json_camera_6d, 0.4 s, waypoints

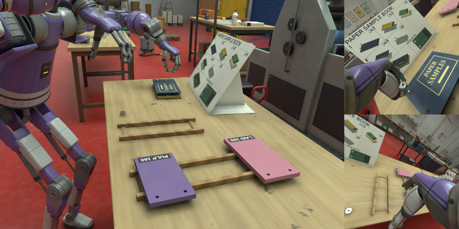R -182 -172 783, -3 91 41, 96 14 -25, 96, tips 15 -12 123, 21 106 124, 4 106 125, -13 107 122. L -7 -225 1317, -3 91 40, -97 -13 21, 13, tips 15 -33 124, 23 -62 126, 6 -60 124, -11 -43 56. Base. Camera 419, 3 -91 -41
{"right": {"position": [-0.182, -0.172, 0.783], "rotation": [0.288, -0.384, 0.877, 0.957, 0.141, -0.253], "gripper": 0.096, "thumb": [0.015, -0.012, 0.123], "index": [0.021, 0.106, 0.124], "middle": [0.004, 0.106, 0.125], "ring": [-0.013, 0.107, 0.122]}, "left": {"position": [-0.007, -0.225, 1.317], "rotation": [-0.245, 0.385, -0.890, -0.969, -0.127, 0.212], "gripper": 0.013, "thumb": [0.015, -0.033, 0.124], "index": [0.023, -0.062, 0.126], "middle": [0.006, -0.060, 0.124], "ring": [-0.011, -0.043, 0.056]}, "base": [0.000, 0.000, 0.000]}

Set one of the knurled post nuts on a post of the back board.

{"right": {"position": [-0.182, -0.172, 0.783], "rotation": [0.288, -0.384, 0.877, 0.957, 0.141, -0.253], "gripper": 0.088, "thumb": [0.015, -0.002, 0.124], "index": [0.021, 0.096, 0.125], "middle": [0.004, 0.096, 0.125], "ring": [-0.013, 0.097, 0.122]}, "left": {"position": [-0.008, -0.224, 1.317], "rotation": [-0.125, 0.397, -0.909, -0.992, -0.079, 0.102], "gripper": 0.000, "thumb": [0.017, -0.042, 0.122], "index": [0.022, -0.054, 0.123], "middle": [0.006, -0.058, 0.124], "ring": [-0.011, -0.043, 0.056]}, "base": [0.000, 0.000, 0.000]}
